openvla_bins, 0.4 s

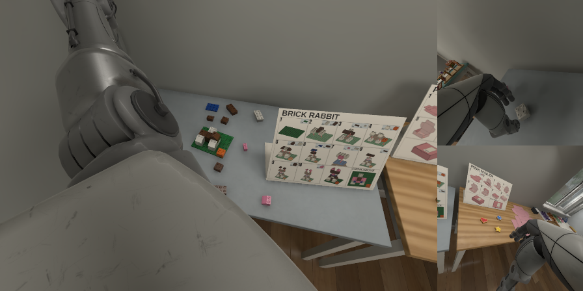R 658 298 292, 0 57 82, 83 -46 32, 104, tips 9 -10 133, 25 112 135, 7 113 135, -11 113 131. L -364 -32 879, 0 58 82, 72 -56 40, 41, tips 14 -23 134, 25 -80 136, 7 -80 135, -11 -43 71. Base. Head 55 55. Camera 766, 0 -57 -82

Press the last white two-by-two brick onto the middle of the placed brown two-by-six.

128 128 128 128 128 128 255 128 128 128 128 128 128 128 128 128 128 128 128 121 131 132 129 130 129 102 128 128 128 128 128 128 128 128 128 128 128 128 128 128 128 128 128
